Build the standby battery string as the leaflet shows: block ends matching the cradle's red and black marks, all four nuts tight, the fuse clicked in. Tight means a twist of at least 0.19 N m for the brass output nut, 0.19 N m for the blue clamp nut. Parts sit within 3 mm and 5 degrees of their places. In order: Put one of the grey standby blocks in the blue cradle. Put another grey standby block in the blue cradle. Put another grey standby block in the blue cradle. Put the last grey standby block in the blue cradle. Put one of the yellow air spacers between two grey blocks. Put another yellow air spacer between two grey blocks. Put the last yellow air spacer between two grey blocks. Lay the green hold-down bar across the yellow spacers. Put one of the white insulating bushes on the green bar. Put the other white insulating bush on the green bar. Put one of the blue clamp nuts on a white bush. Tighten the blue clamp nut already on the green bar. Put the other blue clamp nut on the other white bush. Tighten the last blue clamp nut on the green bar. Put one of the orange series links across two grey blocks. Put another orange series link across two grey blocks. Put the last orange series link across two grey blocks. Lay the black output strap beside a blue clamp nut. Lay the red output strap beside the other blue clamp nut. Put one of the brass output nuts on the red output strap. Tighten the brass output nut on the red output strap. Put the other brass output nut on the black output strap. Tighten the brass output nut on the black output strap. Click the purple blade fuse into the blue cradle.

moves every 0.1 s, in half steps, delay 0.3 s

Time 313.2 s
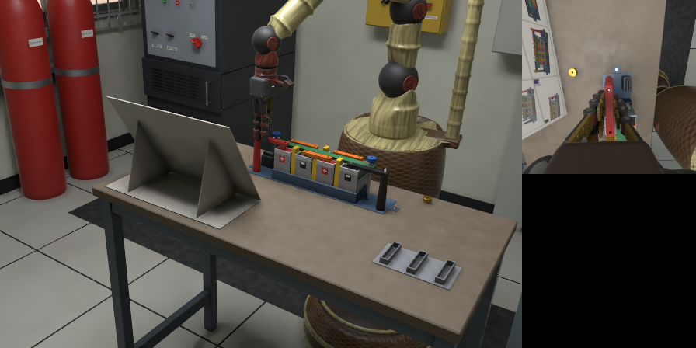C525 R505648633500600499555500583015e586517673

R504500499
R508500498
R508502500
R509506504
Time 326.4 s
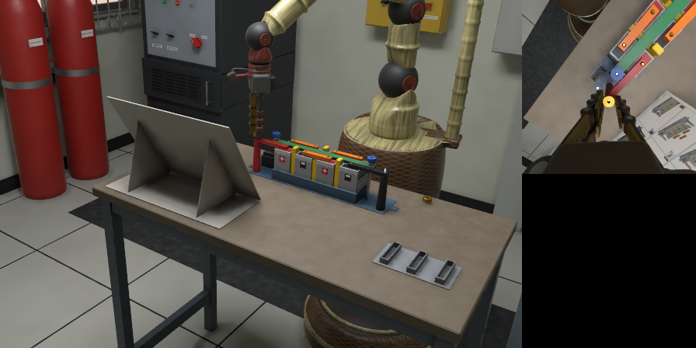C525 R500646636500600500518500402022e584518673

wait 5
R502500501500500500500
hold
hold
hold
R504500501
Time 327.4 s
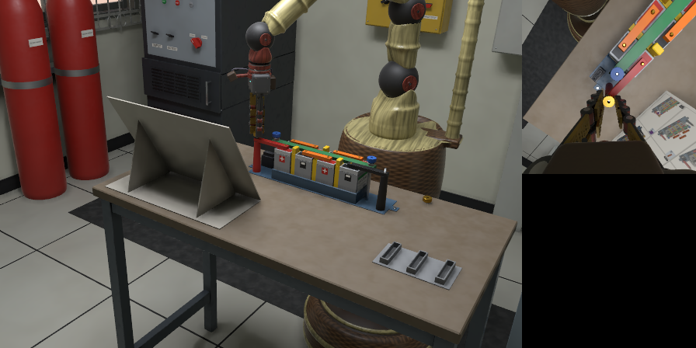C525 R500646636501600500518500402022e584518673

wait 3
R502502501498524501500
R502506499499550502500
R502506499499578502500
R502506499498600501500
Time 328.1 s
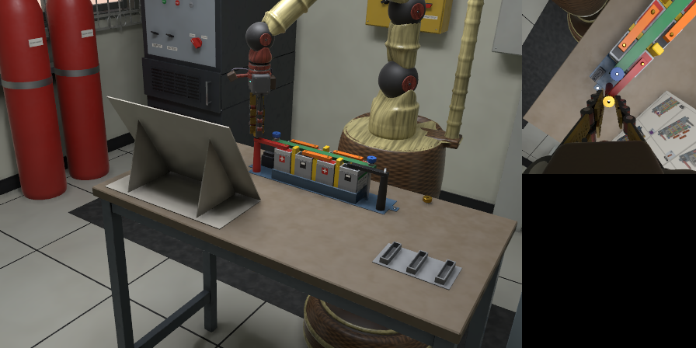C525 R500646636500600500511500401022e584517673

R500506500498610501500
R500504500498612501500
R500504500498612501500
R500502500499612502500
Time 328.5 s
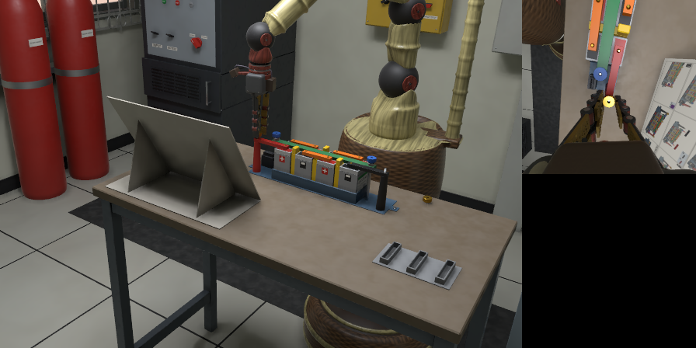C525 R500646636500600500446500416022e584518673

R500502500499612502500
R500502500499612502500
R501500502499612502500
R501500502499614504500
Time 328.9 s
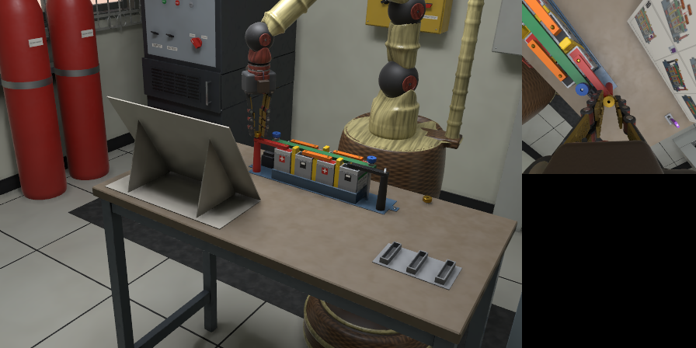C525 R500646636501600501401501483022e584518673

R502500501499614504500
R502500501499612504500
R502500501499612502500
R502500501499612502500
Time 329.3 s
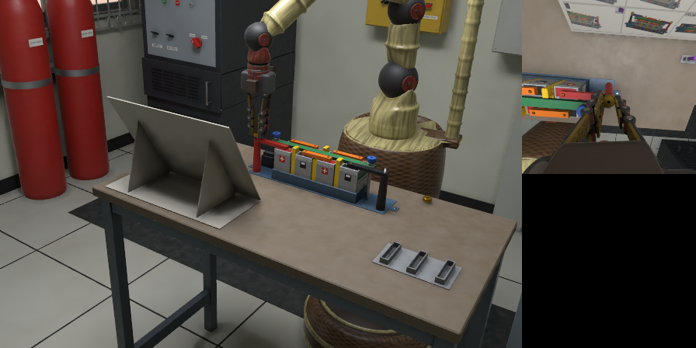C525 R500646636501600500422500563022e584518673

R502500501499612502500
R502500501499612502500
R502502501499612502500
R502502501499612502500
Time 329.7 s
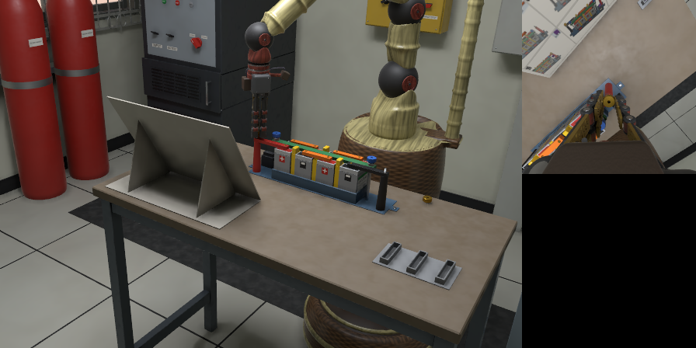C525 R500646636500600500494500600022e584518673

R502502501499612502500
R502502501499612502500
R502502501499612502500
R502502501499612502500
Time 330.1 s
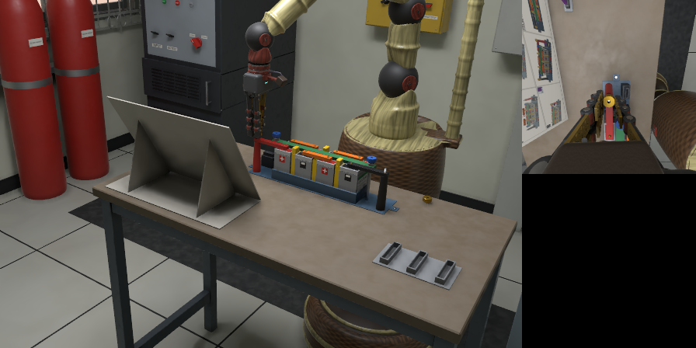C525 R500646637500600500570500571022e584518673

R502502499499612502500
R502502499499612502500
R502502499499612504500
R502502499499608504512
